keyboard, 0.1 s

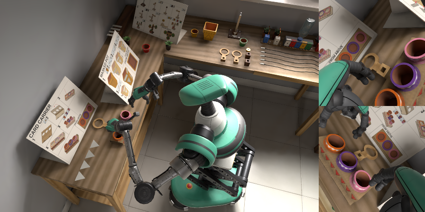R -121 1257 860, -1 100 1, -98 0 -18, 76, tips 15 1 124, 24 92 125, 6 92 125, -10 40 66, -21 39 60. L -244 1288 695, 0 100 0, 74 1 -67, 76, tips 15 -1 124, 24 -92 125, 7 -92 125, -10 -40 66, -22 -39 60. Base. Camera 2153, 0 83 56, 100 0 0

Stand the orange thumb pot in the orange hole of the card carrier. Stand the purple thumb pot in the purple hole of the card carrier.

L> d8 r11 s10 e1
